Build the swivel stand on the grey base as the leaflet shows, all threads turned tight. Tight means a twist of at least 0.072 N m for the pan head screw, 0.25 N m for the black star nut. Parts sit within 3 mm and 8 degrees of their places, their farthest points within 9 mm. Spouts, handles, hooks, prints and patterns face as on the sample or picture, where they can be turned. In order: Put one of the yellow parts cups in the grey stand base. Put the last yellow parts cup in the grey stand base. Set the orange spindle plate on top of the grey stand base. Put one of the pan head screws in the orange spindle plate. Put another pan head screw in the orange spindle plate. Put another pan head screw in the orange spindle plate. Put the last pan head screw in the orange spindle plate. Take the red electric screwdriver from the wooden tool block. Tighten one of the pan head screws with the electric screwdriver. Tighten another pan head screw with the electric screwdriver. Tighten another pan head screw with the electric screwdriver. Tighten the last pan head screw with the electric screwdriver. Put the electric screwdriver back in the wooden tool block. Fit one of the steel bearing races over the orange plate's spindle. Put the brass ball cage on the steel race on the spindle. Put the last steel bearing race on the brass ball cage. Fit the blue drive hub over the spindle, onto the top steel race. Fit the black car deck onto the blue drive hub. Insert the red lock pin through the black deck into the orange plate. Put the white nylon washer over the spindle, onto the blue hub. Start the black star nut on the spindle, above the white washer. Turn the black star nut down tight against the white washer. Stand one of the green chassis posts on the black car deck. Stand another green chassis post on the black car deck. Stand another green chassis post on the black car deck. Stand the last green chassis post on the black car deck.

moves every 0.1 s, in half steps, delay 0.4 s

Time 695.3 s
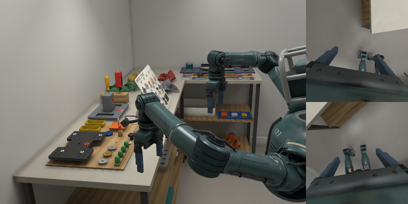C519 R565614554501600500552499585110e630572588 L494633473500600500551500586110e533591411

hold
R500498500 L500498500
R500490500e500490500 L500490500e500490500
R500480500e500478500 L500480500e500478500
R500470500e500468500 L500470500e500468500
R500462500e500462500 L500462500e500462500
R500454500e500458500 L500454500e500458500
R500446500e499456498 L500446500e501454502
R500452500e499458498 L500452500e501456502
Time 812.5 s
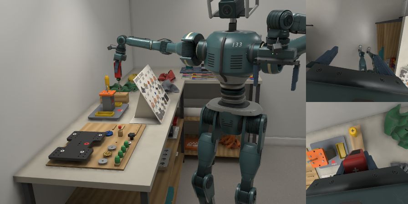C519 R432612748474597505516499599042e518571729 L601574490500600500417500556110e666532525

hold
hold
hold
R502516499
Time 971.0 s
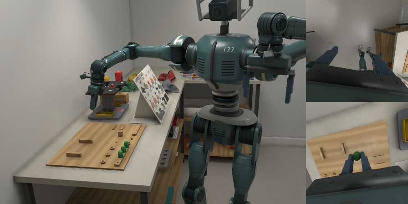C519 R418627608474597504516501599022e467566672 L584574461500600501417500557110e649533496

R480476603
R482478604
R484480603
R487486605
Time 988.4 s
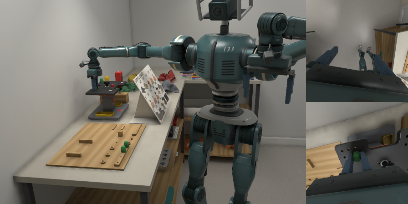C519 R407623680495600501517500599022e484570689 L584574461500600500417500556110e649533496

R500496500500500500510
hold
hold
R500500500
hold
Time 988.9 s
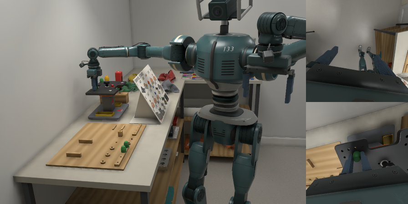C519 R407623680495600501517500599022e484570689 L584574461500600500417500557110e649532496

hold
R500488500
R500476500
R500470500
R501466497500500500504
R510466478
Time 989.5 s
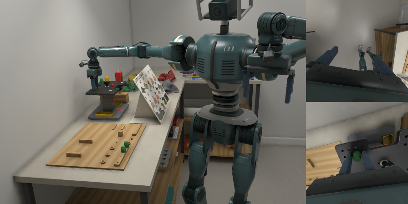C519 R407622680495600501517500599032e484570689 L584574461500600500418500557110e649532496

R519472454
R531492432
R537510413e508508506
R542524407499500498500e503510501
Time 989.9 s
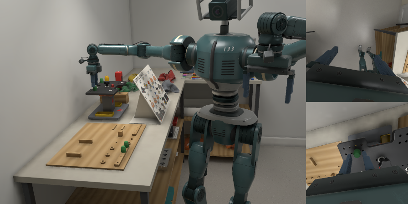C519 R407616680495600501517500599034e484569689 L584574461500600500417500557110e649532496

R542530407e494506495
R542532407499500498500e494502495
R541530405e486500490
R541530405499500498500
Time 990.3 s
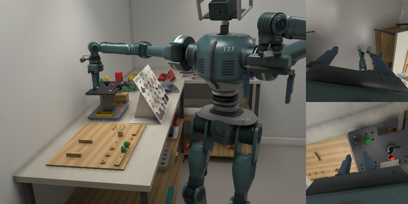C519 R413614665495600501517500599036e485569690 L585574461500600500417500556110e649533496

R541530405
R542532407
R542530407
R542530407499500498500
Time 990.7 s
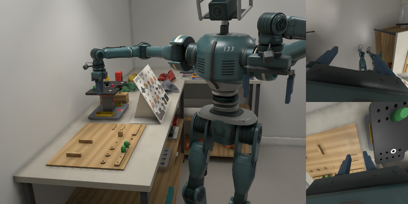C519 R422620645496600501517500599036e484570689 L585574461500600500417500556110e649533496

R542530407
R540530408497500499500
R540530408497500499500
R542530407
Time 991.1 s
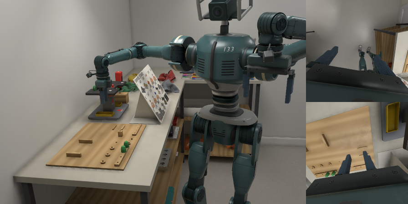C519 R431627625497600501517500599036e477568684 L584574461500600500417500557110e649533496

R541530405
R539530406499500498500e456494420
R540530408e460494412
R540530408e467496410
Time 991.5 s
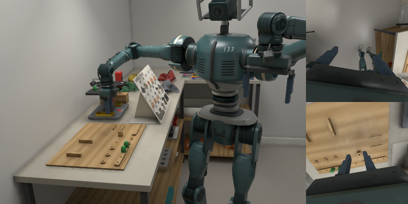C519 R440634604498600500517500599036e468566673 L584574461500600500418500557110e649533496

R542530407497498499500e474500405
R541530405
R541530410
R535528424
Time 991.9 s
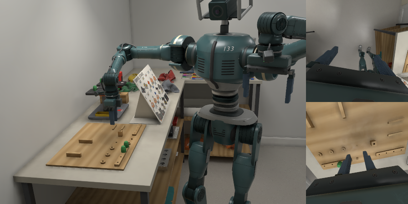C519 R447640586499600501517500599036e459565655 L584574461500600500418500557110e649532496

R524526444
R512524471
R504522492499500498500
R500514500
